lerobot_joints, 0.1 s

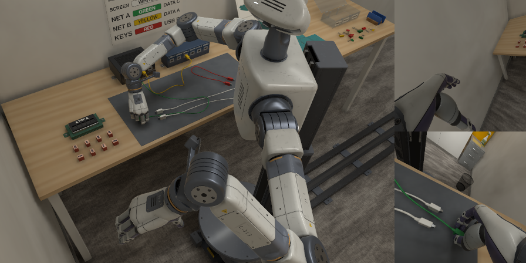R joints 61 50 -84 88 -79 64 104, 487 -226 16, 4 -14 -99, -26 95 -15, 13, tips 15 32 125, 24 60 125, 6 60 125, -10 40 66, -21 39 59. L joints -4 81 50 112 87 -101 16, 396 483 429, 0 0 -100, -100 0 0, 96, tips 15 12 123, 21 -106 124, 4 -106 125, -13 -107 122, -28 -104 102. Torso joints 712. Base. Camera 344 806 1097, -7 -66 -75, -100 5 4
{"right_j1.pos": 61.4, "right_j2.pos": 50.4, "right_j3.pos": -84.0, "right_j4.pos": 88.3, "right_j5.pos": -79.1, "right_j6.pos": 64.2, "right_j7.pos": 103.5, "right_grip.pos": 14, "right_thumb_x.pos": 14.8, "right_thumb_y.pos": 31.6, "right_thumb_z.pos": 125.0, "right_index_x.pos": 23.7, "right_index_y.pos": 59.7, "right_index_z.pos": 125.1, "right_middle_x.pos": 6.1, "right_middle_y.pos": 60.1, "right_middle_z.pos": 124.9, "right_ring_x.pos": -10.2, "right_ring_y.pos": 40.1, "right_ring_z.pos": 65.6, "right_little_x.pos": -21.4, "right_little_y.pos": 39.0, "right_little_z.pos": 59.3, "left_j1.pos": -4.0, "left_j2.pos": 81.1, "left_j3.pos": 50.0, "left_j4.pos": 112.2, "left_j5.pos": 87.0, "left_j6.pos": -100.5, "left_j7.pos": 15.5, "left_grip.pos": 100, "left_thumb_x.pos": 15.0, "left_thumb_y.pos": 12.0, "left_thumb_z.pos": 123.1, "left_index_x.pos": 21.1, "left_index_y.pos": -105.7, "left_index_z.pos": 124.2, "left_middle_x.pos": 4.0, "left_middle_y.pos": -106.2, "left_middle_z.pos": 125.3, "left_ring_x.pos": -12.6, "left_ring_y.pos": -106.9, "left_ring_z.pos": 121.5, "left_little_x.pos": -28.1, "left_little_y.pos": -104.4, "left_little_z.pos": 102.2, "t1.pos": 711.8, "forward.pos": 0.0, "left.pos": 0.0, "turn_left.pos": 0.0}

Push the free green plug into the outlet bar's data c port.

{"right_j1.pos": 58.3, "right_j2.pos": 51.0, "right_j3.pos": -80.8, "right_j4.pos": 83.8, "right_j5.pos": -71.1, "right_j6.pos": 64.7, "right_j7.pos": 94.9, "right_grip.pos": 11, "right_thumb_x.pos": 15.2, "right_thumb_y.pos": 33.7, "right_thumb_z.pos": 123.9, "right_index_x.pos": 23.7, "right_index_y.pos": 59.0, "right_index_z.pos": 125.3, "right_middle_x.pos": 6.1, "right_middle_y.pos": 60.1, "right_middle_z.pos": 124.9, "right_ring_x.pos": -10.3, "right_ring_y.pos": 40.1, "right_ring_z.pos": 65.7, "right_little_x.pos": -21.1, "right_little_y.pos": 39.1, "right_little_z.pos": 59.4, "left_j1.pos": -4.1, "left_j2.pos": 81.3, "left_j3.pos": 49.9, "left_j4.pos": 112.1, "left_j5.pos": 87.1, "left_j6.pos": -100.3, "left_j7.pos": 15.6, "left_grip.pos": 100, "left_thumb_x.pos": 15.0, "left_thumb_y.pos": 12.0, "left_thumb_z.pos": 123.1, "left_index_x.pos": 21.1, "left_index_y.pos": -105.6, "left_index_z.pos": 124.2, "left_middle_x.pos": 4.0, "left_middle_y.pos": -106.2, "left_middle_z.pos": 125.3, "left_ring_x.pos": -12.6, "left_ring_y.pos": -106.9, "left_ring_z.pos": 121.5, "left_little_x.pos": -28.2, "left_little_y.pos": -104.4, "left_little_z.pos": 102.2, "t1.pos": 711.7, "forward.pos": -0.2, "left.pos": -0.1, "turn_left.pos": 0.0}
